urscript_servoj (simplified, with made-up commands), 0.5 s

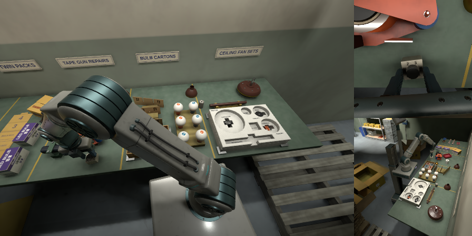R joints -60 40 0 91 1 49 60, 342 488 52, 0 0 -100, 0 -100 0, 39. Torso joints 513. Base. Camera -3 134 668, 60 -13 -79, -22 -98 0
servoj([-1.0509, 0.7054, -0.0070, 1.5849, 0.0094, 0.8534, 1.0403])
rq_move(164)
set_torso([0.513])
set_base([0.000, 0.000, 0.0000])

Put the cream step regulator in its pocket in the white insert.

servoj([-1.0490, 0.7145, -0.0053, 1.5914, 0.0112, 0.8327, 1.0384])
rq_move(184)
set_base([0.000, 0.000, 0.0001])
